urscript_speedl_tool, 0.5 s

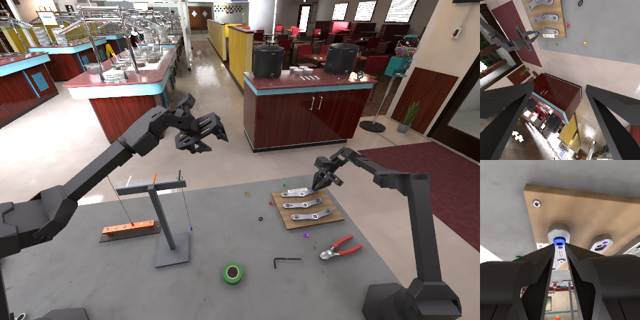R 346 646 660, -56 80 -22, 37 0 -93, 13. L -72 326 532, 52 68 52, -83 56 10, 66. Camera 684, 0 59 81, 100 0 0

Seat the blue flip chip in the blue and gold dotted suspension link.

speedl(in_tool([0.001, 0.000, 0.001, 0.00, -0.01, 0.00]), a=5) # right
rq_move(148) # right
speedl(in_tool([0.000, 0.000, -0.001, 0.00, 0.00, 0.00]), a=5) # left
rq_move(0) # left
